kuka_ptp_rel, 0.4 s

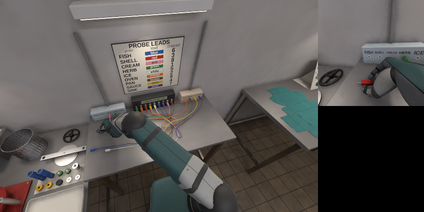R joints -50 69 79 -24 59, 506 593 863, -8 71 -70, 99 12 1, 12, tips 16 28 124, 15 67 125, 6 43 74. Torso joints 711. Base. Head 0 48. Camera 18 172 1661, 67 -1 -74, -1 -100 0

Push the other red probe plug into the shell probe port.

PTP_REL {A1 0.04, A2 0.06, A3 -0.15, A4 0.08, A5 -0.02}
GRIP(3.2)
SET_thumb({thumb_x -0.6, thumb_y 5.0, thumb_z 0.1})
SET_index({index_x 0.3, index_y -4.8, index_z 0.2})
